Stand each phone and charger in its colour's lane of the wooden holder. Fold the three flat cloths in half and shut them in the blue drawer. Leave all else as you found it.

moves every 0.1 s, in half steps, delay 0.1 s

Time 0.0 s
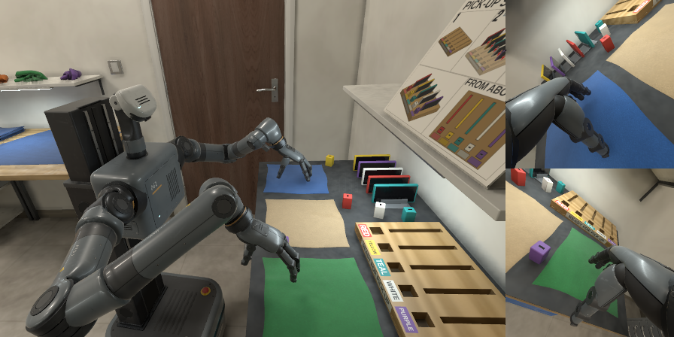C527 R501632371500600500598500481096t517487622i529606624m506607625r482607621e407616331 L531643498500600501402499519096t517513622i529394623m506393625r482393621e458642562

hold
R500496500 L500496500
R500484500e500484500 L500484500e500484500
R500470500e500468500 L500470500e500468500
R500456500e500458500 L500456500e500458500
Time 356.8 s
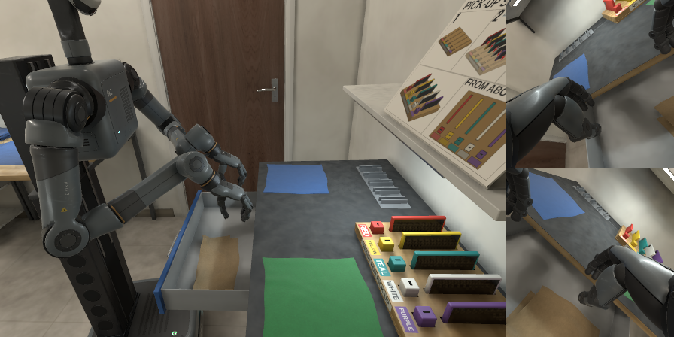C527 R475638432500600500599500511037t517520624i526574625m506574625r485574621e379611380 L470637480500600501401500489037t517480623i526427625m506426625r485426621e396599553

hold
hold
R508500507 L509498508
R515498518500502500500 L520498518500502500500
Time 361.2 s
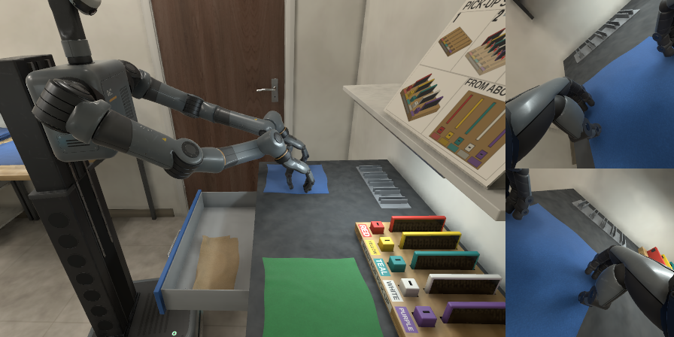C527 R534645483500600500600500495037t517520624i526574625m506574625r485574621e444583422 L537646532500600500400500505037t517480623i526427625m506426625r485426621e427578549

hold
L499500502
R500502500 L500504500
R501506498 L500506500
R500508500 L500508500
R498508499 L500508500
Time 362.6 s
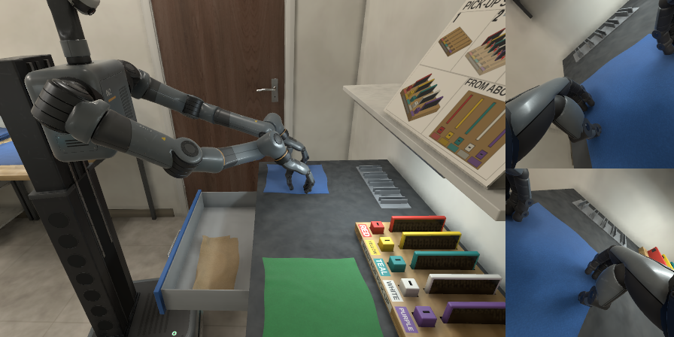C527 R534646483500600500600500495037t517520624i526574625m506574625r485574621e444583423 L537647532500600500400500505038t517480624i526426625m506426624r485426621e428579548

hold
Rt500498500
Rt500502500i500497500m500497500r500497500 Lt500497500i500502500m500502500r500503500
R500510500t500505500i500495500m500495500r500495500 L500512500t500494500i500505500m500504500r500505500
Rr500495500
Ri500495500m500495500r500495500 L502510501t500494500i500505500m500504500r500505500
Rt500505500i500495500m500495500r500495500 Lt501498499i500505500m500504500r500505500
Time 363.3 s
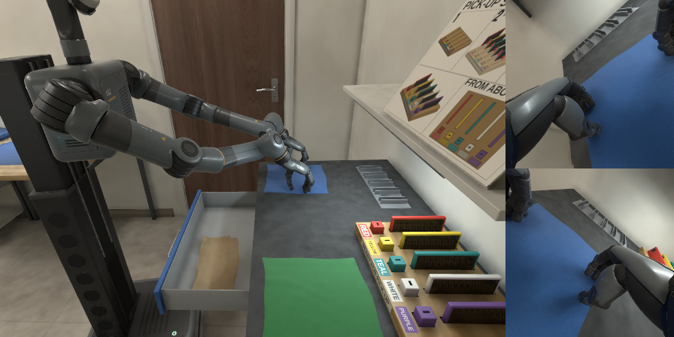C527 R534646483500600500600500495032t517522624i526569625m506571625r485569621e444583423 L537647532500600500400500505032t516479624i526431625m506430624r485430621e428579547

Rt500506500i500495500m500495500r500495500 Li500505500m500504500r500505500
Ri500495500m500495500r500494500 L502512501i500505500m500505500r500505500
Rt501501499i500495500m500495500r500494500 Lt500498500i500505500m500505500r500505500
Rt501501499i500495500m500495500r501494500 L502512501499500502500t500499500i499505500m500505500r500505500
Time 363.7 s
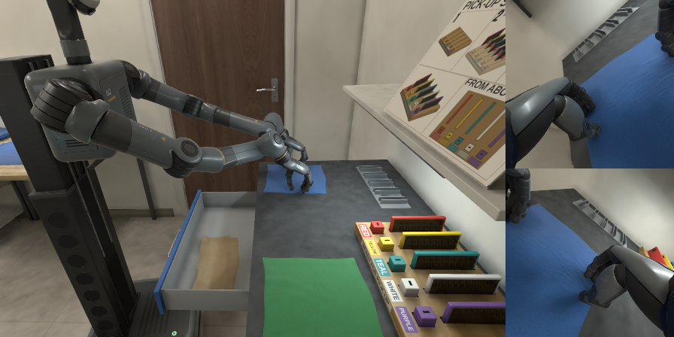C527 R534646483500600500600500495025t516523624i525564625m506566625r486563621e444583423 L537647532500600500400500505028t517480623i525435625m506434624r486436621e428579547

R504508498i500495500m500495500r501494500 Li499506500m500505500r500505500
Ri499495500m500495500r501494500 L499512502i499507499m500505500r500505500
Ri499494500m500495500r501494500 Li500505499m500505500r500505500
R498510499i499494500m500495500r501494500 Li500501499m500505500r500505500
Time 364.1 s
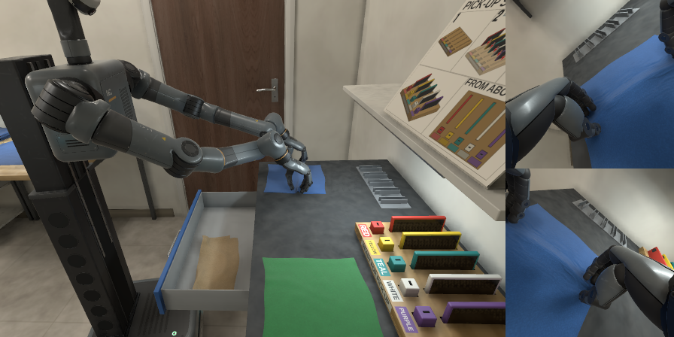C527 R534646483500600500600500495020t517523623i525558625m506561625r487556621e444583423 L538647532500600500400500505023t516479624i525439625m506440625r486442621e428578547

Ri499493499m500495500r501494500 Lm500505500r500505500
Ri500495499m500494500r500495499 Lm500505500r500505500
Ri500498499m500494500 Lm500505500r500505500
Rm500494500 Lt501491499i500503499m500501499r500500499
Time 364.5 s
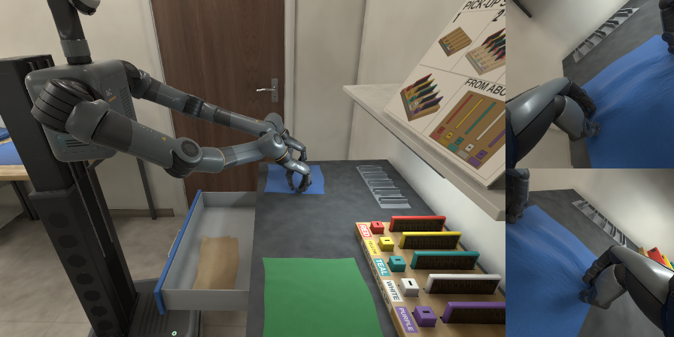C527 R534646483501600500600499495014t517523623i524553625m506555625r487549621e444583423 L538647532500600500400500506020t516479623i525440624m506445625r487448621e428578547

Rt501514497i499492497m500497498r500499500 Lt502477495i499511497m500504498r500499500
Rt502527492i499485494m500495496 Lt504466489i499517494m500508496
Rt503535487i498480491m500493495 Lt504466487i499516493m500509496
Lt503477490i499513495m500508497r500502500
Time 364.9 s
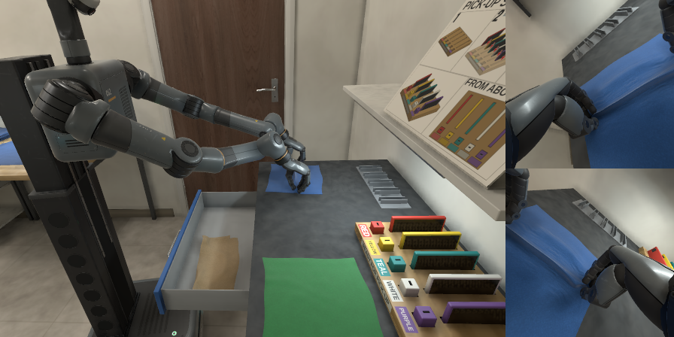C527 R534646483500600500600500495000t517532622i524548623m506551623r487548621e444583423 L537648532500600500400500505000t518463621i524448622m506449622r487448621e428579547

Ri499484492m500493497 Lm500507497r500503500
Rt503529488i499482492m500492497 Lt503477490i499515494m500508497r500504500
Rm500491497 Lt503476490i499516494m500509497
Rt503530487m500491496 Lt503475489i499516493
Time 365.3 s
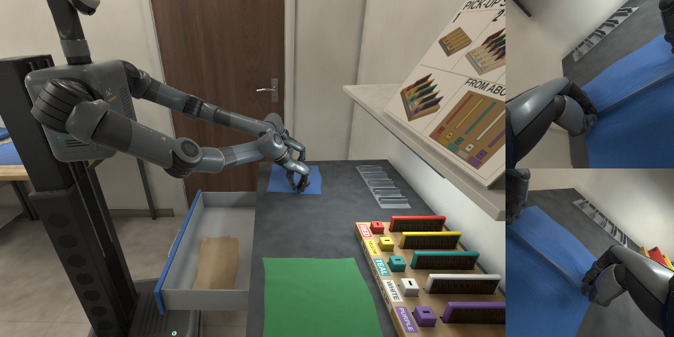C527 R534646483500600500600500495000t517533622i524548624m506551623r487548621e444583423 L537648532500600500400500505000t518462621i524448623m506450623r487450621e428579547

Rt504531487i498481490m500490496 L499508502i499517493m500509496
Rt504532486 Lt503473488i499518492m500510496
hold
R501502498t504533486m500490495 L499504502i498518492
R499498497 L499500502t503472487i498519491m500510495
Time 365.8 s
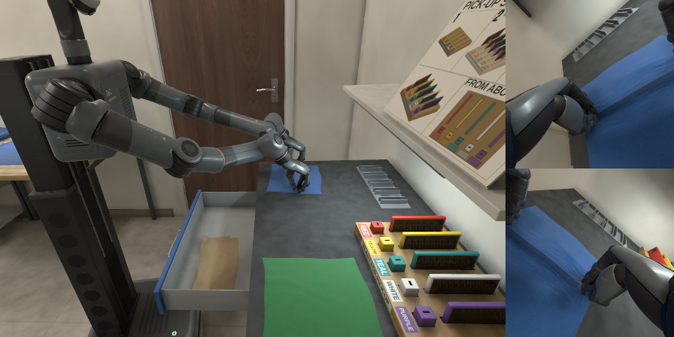C527 R534646483500600500600500495000t517532623i523547624m506550624r487548621e444583423 L538647532500600500400500505000t518463622i524448624m506452624r487452621e428579547

R499490497 L498492503t503471487
R501480498 L496482502i498519491
R500472500m500489495 L497472501i498520491
R498466499 L500466500t504470486
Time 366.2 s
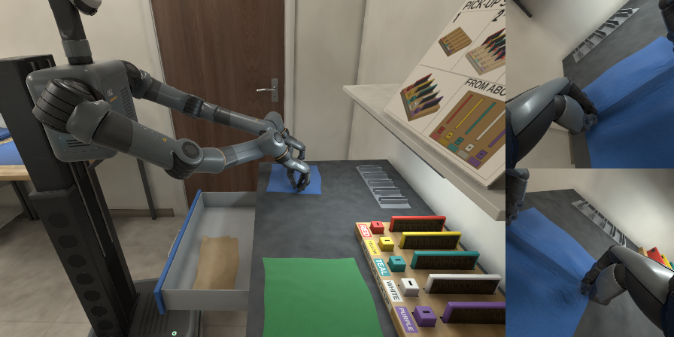C527 R534644483500600500600500495000t517533623i524548624m506550624r487548621e444583422 L537646532499600500400499505000t517463622i524449624m506453624r487452621e427578549

R498462499 L500460500i498521491
R500460500 L500458500
R498458499m500489494 L498458499t504469485i498521490
R498458499 L498456499501498498500t504468485
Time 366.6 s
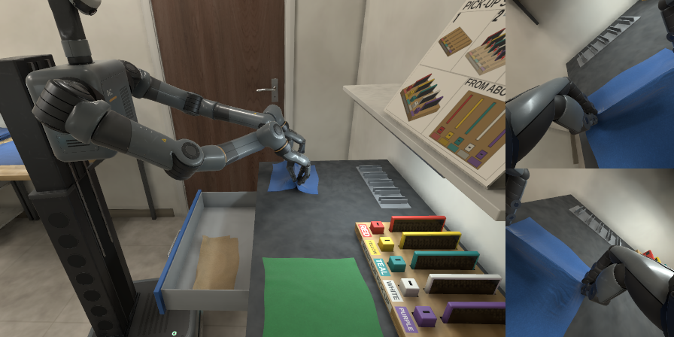C527 R534635483500600500600500495000t517533623i524548624m506550625r487548621e446583419 L537636532499600500400499505000t517463623i524450625m506453625r487452621e426575552

R496458500 L496456500
R496458500 L494458499
R494458499 L491460499
R494458499 L491458499
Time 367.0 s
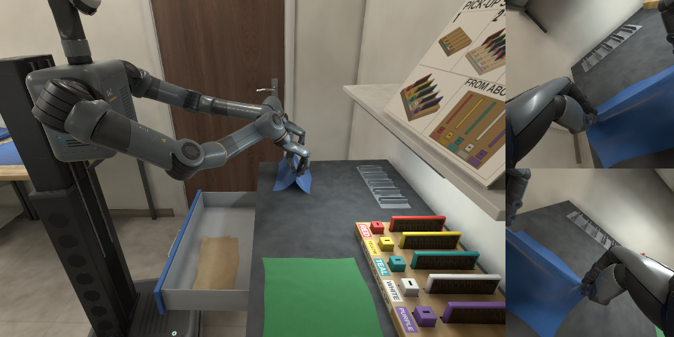C527 R533626483500600500600500495000t517533623i524548624m506550625r487548621e447582417 L537627531501600500400501504000t517461622i524449625m506453625r487452621e425573556

R492458498e508492486 L490460501
R490458497e514486480 L489460498
R488460493e513486473 L487460495
R483466490e509494473 L483464490
